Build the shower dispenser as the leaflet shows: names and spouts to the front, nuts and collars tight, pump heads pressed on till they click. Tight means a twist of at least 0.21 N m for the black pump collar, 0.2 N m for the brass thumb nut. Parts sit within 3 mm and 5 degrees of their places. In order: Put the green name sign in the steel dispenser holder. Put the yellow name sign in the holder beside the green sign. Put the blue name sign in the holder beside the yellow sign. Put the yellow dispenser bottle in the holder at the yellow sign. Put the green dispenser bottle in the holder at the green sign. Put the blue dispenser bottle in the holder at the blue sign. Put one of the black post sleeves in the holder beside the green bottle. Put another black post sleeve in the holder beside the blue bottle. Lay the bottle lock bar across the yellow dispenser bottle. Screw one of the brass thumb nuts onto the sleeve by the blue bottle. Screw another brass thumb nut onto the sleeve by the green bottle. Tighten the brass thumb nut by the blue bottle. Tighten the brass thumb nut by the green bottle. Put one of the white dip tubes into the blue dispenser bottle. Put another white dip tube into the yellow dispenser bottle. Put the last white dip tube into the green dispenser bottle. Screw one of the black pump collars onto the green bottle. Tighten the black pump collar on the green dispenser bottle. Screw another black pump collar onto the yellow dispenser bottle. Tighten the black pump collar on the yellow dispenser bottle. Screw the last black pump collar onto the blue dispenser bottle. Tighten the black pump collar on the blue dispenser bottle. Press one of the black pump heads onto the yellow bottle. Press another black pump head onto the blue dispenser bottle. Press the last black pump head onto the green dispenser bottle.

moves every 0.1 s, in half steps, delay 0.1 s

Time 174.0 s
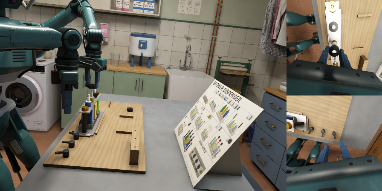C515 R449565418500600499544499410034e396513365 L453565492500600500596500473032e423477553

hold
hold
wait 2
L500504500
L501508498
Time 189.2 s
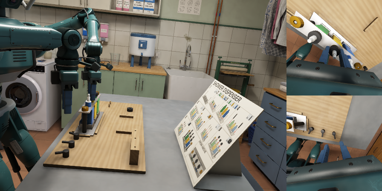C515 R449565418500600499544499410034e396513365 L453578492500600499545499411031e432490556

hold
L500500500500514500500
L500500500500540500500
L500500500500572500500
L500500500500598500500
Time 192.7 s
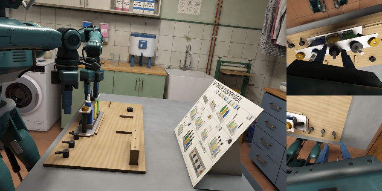C515 R449565418500600499544499410034e396513365 L453577492500600499543501590047e437511565

L502432504500496500500
L513426517500482500500
L528434535500462500500e483462525
L549458559499436502500e481470537
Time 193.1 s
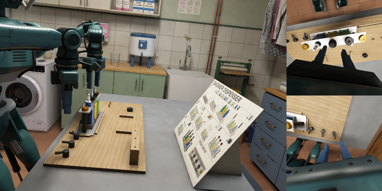C515 R449565418500600499544499410034e396513365 L455563494501600499534501594047e436505567

L565482580499416502500e482488547
L570500590502406501500
L570512590502406501500
L567534583500412500500
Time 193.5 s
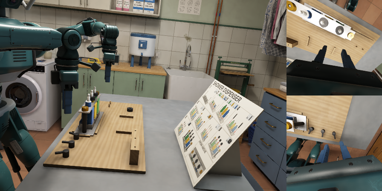C515 R449565418500600499544499410034e396513365 L469560511500600499472501596047e432501576

L564556577500418500500
L556574570501426498500
L554586566501430498500
L551592563500432500500e506540506
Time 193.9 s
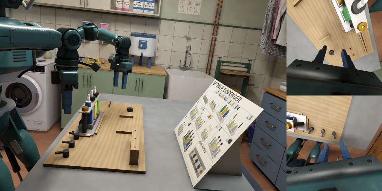C515 R449565418500600499544499410034e396513365 L483573528500600499422501563047e431507582

L551592563500434500500
L547586558501440498500
L539576548501448498500
L526554531500466500500
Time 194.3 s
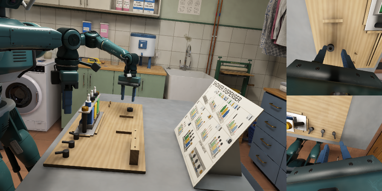C515 R449565418500600499544499410034e396513365 L493592541500600499402500519047e433517582

L514534515500482500500
L506514506501494498500
L502504501501498498500
hold
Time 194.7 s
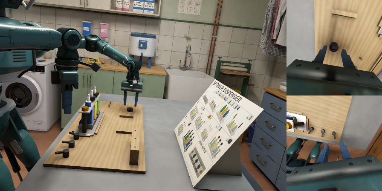C515 R449565418500600499544499410034e396513365 L496598544500600499400500506047e434522581

L500500500
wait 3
L500508500
L502516501500502500500
L502526501
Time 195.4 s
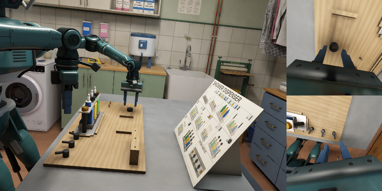C515 R449565418500600499544499410034e396513365 L496599544501600499400501506047e434522581

L502532501
L502526501
L500518500
hold
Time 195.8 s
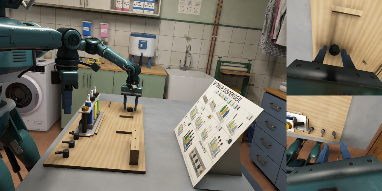C515 R449565418500600499544499410034e396513365 L497605545500600499400500507047e434526580

hold
L500500500
hold
L500500500500500500460
L500500500500500500460
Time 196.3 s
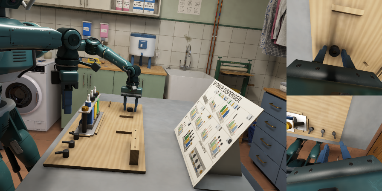C515 R449565418500600499544499410034e396513365 L497606544501600499400501507047e434526580

L500500500500500500460
L500500500500500500465
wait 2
L500498500
L499488497
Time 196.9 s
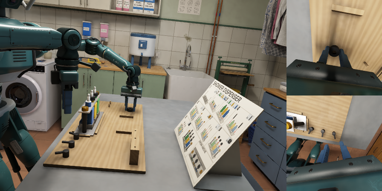C515 R449565418500600499544499410034e396513365 L497606544501600499400501507032e434526580

L499470497500498500500
L495440493500492500500
L491410488500484500500
L489388484500478500500e490436508
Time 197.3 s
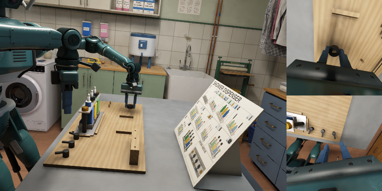C515 R449565418500600499544499410034e396513365 L496599544501600499400501504032e434522581

L489378480499476502500e491432499
L485372478501474503500
L485376475501472503500
L481392468500464500500
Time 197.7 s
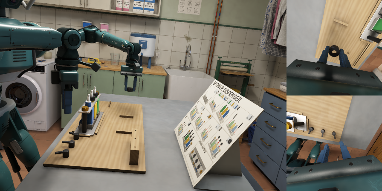C515 R449565418500600499544499410034e396513365 L493573540501600499401500487032e431508582

L476414458500450500500
L463446441500428500500
L455476427502410501500e496462472
L451494418502400501500e497464466
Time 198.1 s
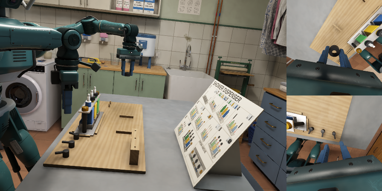C515 R449565418500600499544499410034e396513365 L488554530501600499413500450032e429498579

L448498414500396500500e499466462
L447500416500396500500e497466457
L447500413500394500500
L448500414500394500500
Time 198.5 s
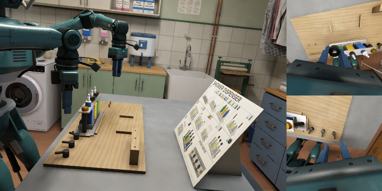C515 R449565418500600499544499410034e396513365 L476553512500600500472500404032e429490570

L447500413500394500500
L447500413500392500500
L447500413500394500500e482462427
L449506417498398499500e479466425
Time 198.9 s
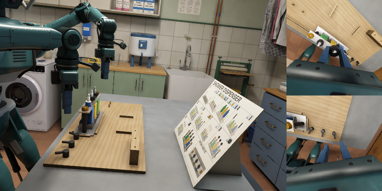C515 R449565418500600499544499410034e396513365 L464554493500600501549500413032e427483557

L454514424498406499500e480476431
L466536443499430502500e489492443
L479552465499456502500e501506459
L490550485500478500500
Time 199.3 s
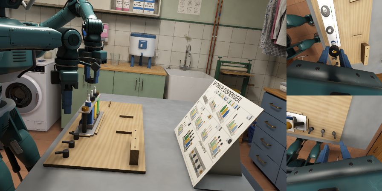C515 R449565418500600499544499410034e396513365 L455557477500600500592500462032e423478541

L498534496
L500516500
hold
hold
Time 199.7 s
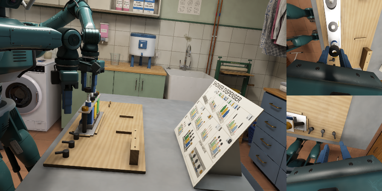C515 R449565418500600499544499410034e396513365 L453565475500600500596500471032e425480538

hold
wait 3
R500516500 L500504500
R500538500 L501508498498500499500
R500570500 L501516498
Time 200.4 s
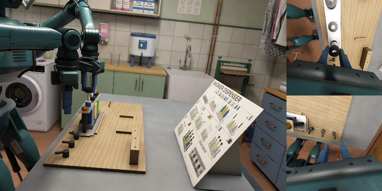C515 R449566418500600499544499410034e396513365 L453565475500600500596500471032e425480538

R500596500 L503522499
R500606500 L503528499500498500500
R500596500 L500526500
R500570500e511512504 L497522501
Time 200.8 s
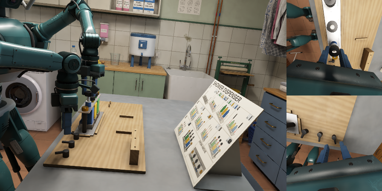C515 R449585418499600499544499410034e397519365 L454570475500600499596499471032e426482537

R500542500 L500514500
R500518500 L500508500
R500506500
hold
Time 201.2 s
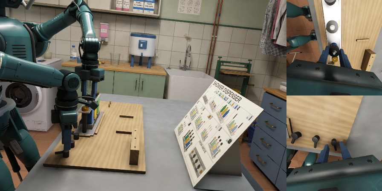C515 R449596418500600499544499410034e399521366 L454573475500600499596500472032e427483536

hold
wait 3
R498508499
R498520499 L502504501
R498530499502502501500 L502508501
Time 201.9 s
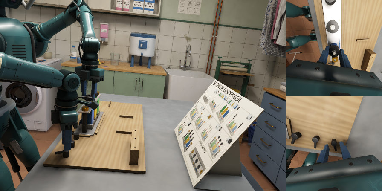C515 R449597418500600499544499410034e399521366 L454573475500600499596500472032e427483536

R499534502 L500512500
R499528502 L498512499
R500520500 L500512500
R500510500 L500510500
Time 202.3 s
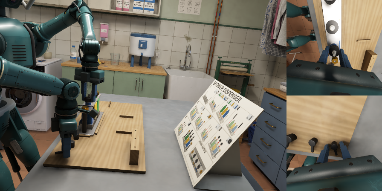C515 R449603418499600500543500410034e401523367 L454576475500600499596500472032e427484536

L500508500500506500500
L500508500500534500500
L500502500500566500500
L502500501498592499500
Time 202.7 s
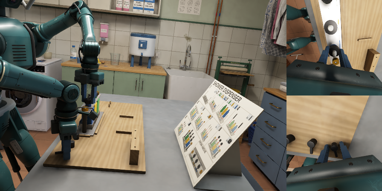C515 R449605418499600500543500410034e401523367 L453577475500600500592500461032e428485536

L502500501498610499500
L501502498500616500500
L501502498500618500500
L500500500500618500500
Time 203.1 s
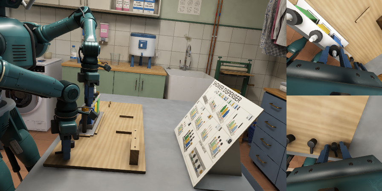C515 R449604418499600500543500410034e401523367 L453577475500600499539500408032e432491541

L502502501500618500500
L502502501499616502500
L502502501499618502500
L502502501500620500500
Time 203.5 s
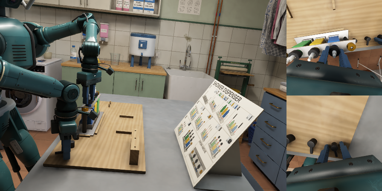C515 R449604418499600500543500410034e401523367 L454577475499600500454499411032e435498544

L502500501500618500500e506518506
L502500501500616500500
L502500501500616500500
L502500501501618498500
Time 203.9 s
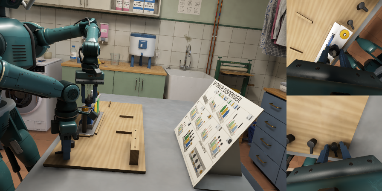C515 R449604418499600500543500410034e401524367 L454577475499600500402499480032e437503546

L500500500501620498500
L500500500500618500500e503514502
L503500499500616500500
L502502501500618500500
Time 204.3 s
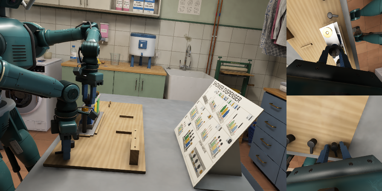C515 R449604418499600500543500410034e401524367 L454577475500600500423500563032e438507547

L500500500500618500500
L500500500500618500500
L500500500500618500500e502508501
L500500500500618500500
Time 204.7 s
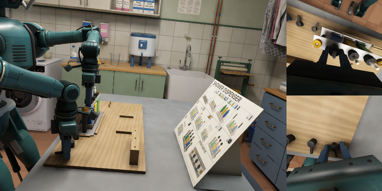C515 R449604418499600500543500410034e401524367 L454577475501600499501500600032e439511549

L500500500500614500500
L500500500501602498500
L502500501501582498500
L502500501502548501500
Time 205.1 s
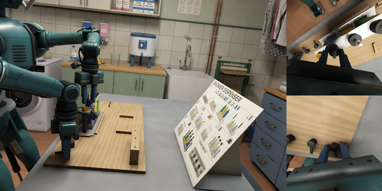C515 R449604418499600500543500410034e401524367 L454577475501600499574501567032e439513549

hold
L502500501501502498500
hold
hold
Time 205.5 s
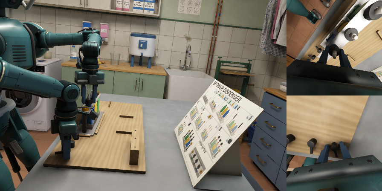C515 R449604418499600500543500410034e401524367 L454577475500600499587501549032e439514549

L502500501500500500510
hold
hold
hold
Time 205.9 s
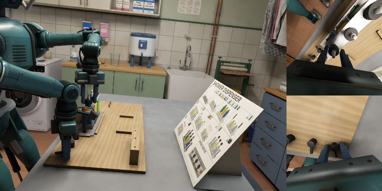C515 R449604418499600500543500410034e401524367 L454577475500600499587501549042e439514549

L498500499501496498500
L498500499501470498500
L500500500500440500500
L500500500500412500500e498486496
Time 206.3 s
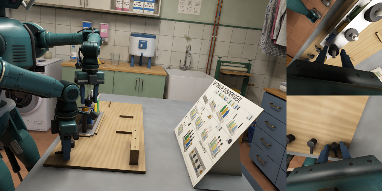C515 R449604418499600500543500410034e401524367 L454577475501600499582500557042e439514549

L500500500500394500500
L500500500500386500500
L500500500500382500500
L500500500500382500500
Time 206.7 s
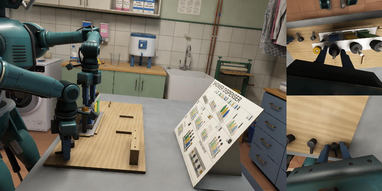C515 R449604418499600500543500410034e401524367 L454577475501600500521500598042e439511549

L498500499500380500500e496480495
L498500499500380500500
L500500500500384500500
L500500500500382500500
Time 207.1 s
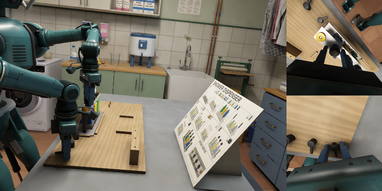C515 R449604418499600500543500410034e401524367 L454577475500600500438500578042e438508547

L499500502500382500500
L500500500500380500500e493476496
L500498500500382500500
L500498500498384499500
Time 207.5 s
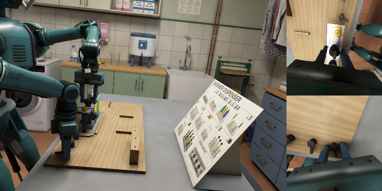C515 R449604418499600500543500410034e401524367 L454578475500600500400500500042e437504546

L500500500498382499500
L500500500500382500500
L498500499500384500500
L500500500500400500500e489474487
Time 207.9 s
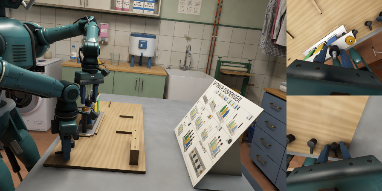C515 R449604418499600500543500410034e401524367 L454577475500600499436499424042e436499545

L500500500500424500500
L500500500500458500500
L500500500
hold
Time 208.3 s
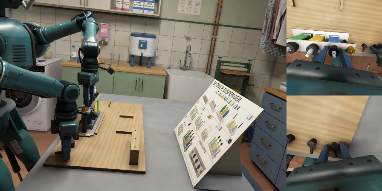C515 R449604418499600500543500410034e401524367 L454577475500600499487499401042e434495543

hold
L500500500500500500460
L500500500500500500460
L500500500500500500462
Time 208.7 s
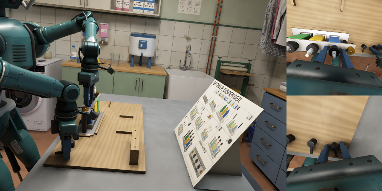C515 R449604418499600500543500410034e401524367 L454577475500600499488499401038e434495543

hold
L500500500500506500500
L500500500500532500500
L500500500500562500500
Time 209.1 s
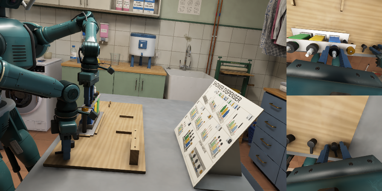C515 R449604418499600500543500410034e401524367 L454577475500600499486499401032e434495543

L500500500500590500500
L500500500500608500500
L500502500500618500500
L499502502500618500500
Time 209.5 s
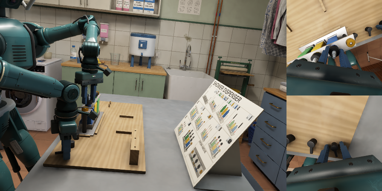C515 R449604418499600500543500410034e401524367 L454577475500600499431499428032e436500545

L501500503501618498500e505516503
L502500501501618498500
L502500501501616498500
L502502501501618498500
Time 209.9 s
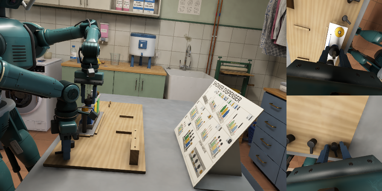C515 R449604418499600500543500410034e401524367 L453577475500600499400500507032e437504547

L502502501501618498500
L502502501500618500500e503512502
L503502499500620500500
L501502498500616500500
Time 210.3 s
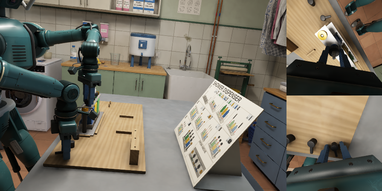C515 R449604418499600500543500410034e401524367 L453578475500600500443500582032e438508548

L503502499500618500500
L503502499500618500500
L503502499498618499500
L501502498498616499500e502508501
